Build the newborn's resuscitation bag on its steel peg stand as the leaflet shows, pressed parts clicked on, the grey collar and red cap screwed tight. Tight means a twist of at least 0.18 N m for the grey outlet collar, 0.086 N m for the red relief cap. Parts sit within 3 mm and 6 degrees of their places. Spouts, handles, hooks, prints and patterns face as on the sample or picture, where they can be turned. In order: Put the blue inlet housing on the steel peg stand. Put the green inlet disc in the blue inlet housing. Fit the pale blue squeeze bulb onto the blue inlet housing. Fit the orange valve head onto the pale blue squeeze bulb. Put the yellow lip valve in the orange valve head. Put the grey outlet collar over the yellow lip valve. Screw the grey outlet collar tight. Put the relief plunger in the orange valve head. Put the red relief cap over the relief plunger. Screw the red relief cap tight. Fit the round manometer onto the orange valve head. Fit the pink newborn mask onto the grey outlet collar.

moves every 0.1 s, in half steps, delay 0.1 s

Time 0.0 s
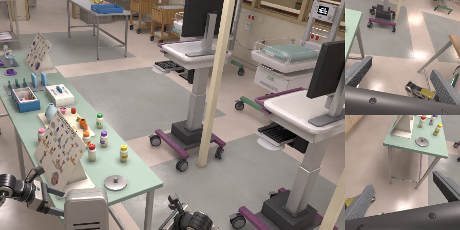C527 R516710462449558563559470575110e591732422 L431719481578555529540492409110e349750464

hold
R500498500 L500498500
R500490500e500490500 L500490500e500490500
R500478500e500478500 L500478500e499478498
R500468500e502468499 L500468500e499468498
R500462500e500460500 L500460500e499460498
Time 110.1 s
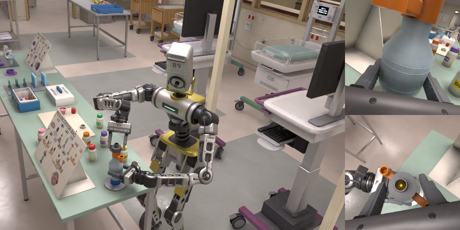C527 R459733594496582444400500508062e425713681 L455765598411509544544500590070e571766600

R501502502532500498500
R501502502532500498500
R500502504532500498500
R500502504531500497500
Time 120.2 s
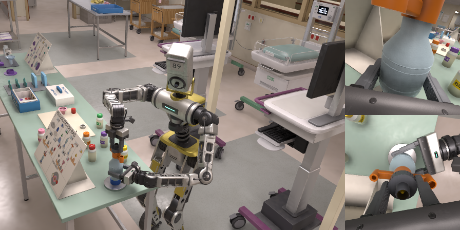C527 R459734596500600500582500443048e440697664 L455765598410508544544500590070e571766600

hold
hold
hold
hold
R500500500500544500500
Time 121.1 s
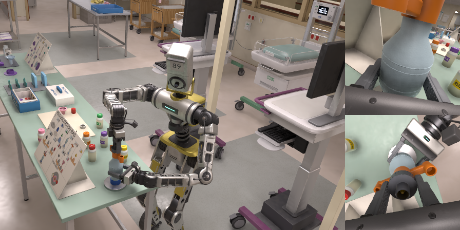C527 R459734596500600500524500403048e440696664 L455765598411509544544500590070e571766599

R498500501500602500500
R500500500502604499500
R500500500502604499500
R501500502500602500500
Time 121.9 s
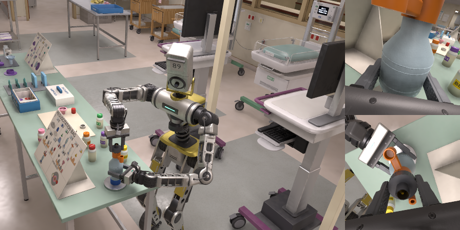C527 R459735596500600500403500476048e440695664 L455765598411509544544500590070e571766599

R501500502500602500500
R501500502500602500500
R501500502501604497500
R500500500499604498500
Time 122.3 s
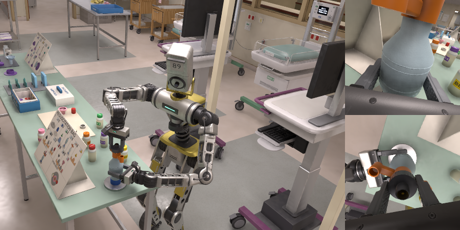C527 R459735596500600500414500552048e440694664 L455765598411509544544501590070e571766599

R502500499500602500500
R502500499500602500500
R500500500500602500500
R501500502499602498500
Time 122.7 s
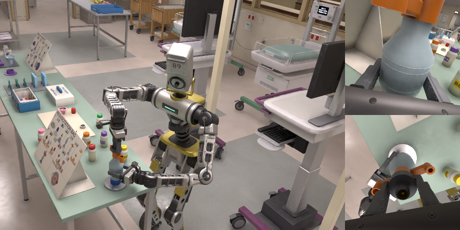C527 R459735596499600500476500597048e440694664 L455765598410508544544500590070e572766600

R501500502499596498500
R502500499500560500500
hold
R500500500500504500500
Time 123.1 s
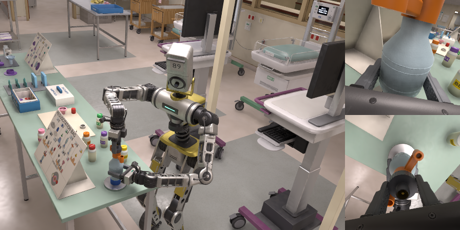C527 R459735596500600500521500598048e440693664 L455765598411508544544500590070e572766600

hold
hold
R502500499500498500511
hold
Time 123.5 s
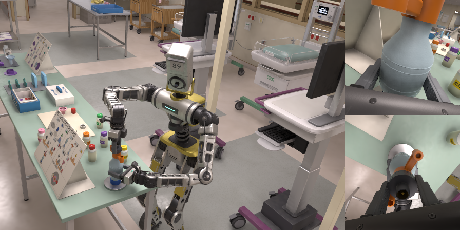C527 R459735596500600500521500598058e440693664 L455765598410508544544500590070e572766600

R500500500
hold
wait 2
R500500500500458500500
R500500500500414500500
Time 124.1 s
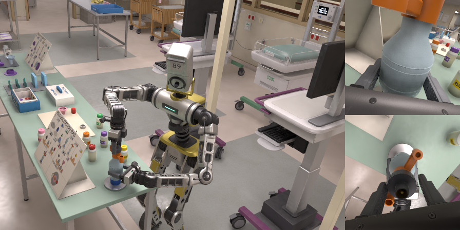C527 R459735596500600500517500599059e440693664 L455765598410509544544500590070e571766599

R500500500500398500500
R500502500500398500500
R500502500500398500500
R500500500500396500500
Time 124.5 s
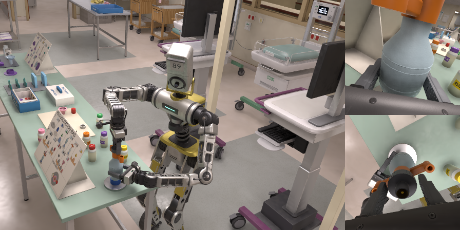C527 R459735596500600500444500583059e440694664 L455765598410509544544500590070e571766599

R500498500500396500500
R500500500500398500500
R500500500500398500500
R500500500500398500500
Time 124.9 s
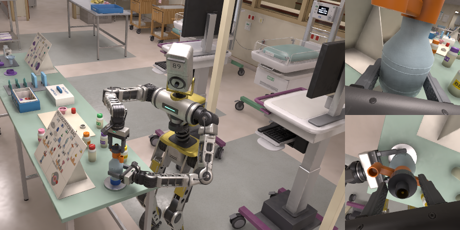C527 R459735596500600500400500509059e440695664 L455765598411509544544500590070e571766599

R500500500500398500500
R500500500500396500500
R500500500500396500500
R500500500500398500500
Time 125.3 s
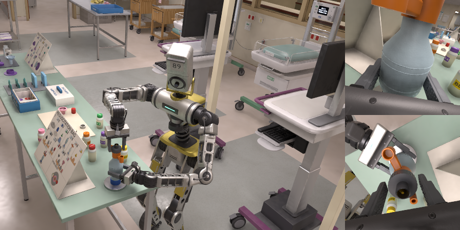C527 R459735596500600500417500444059e440696664 L455765598411509544544500590070e571766599

R500500500500398500500
R500500500500398500500
R500500500500398500500
R500500500500396500500
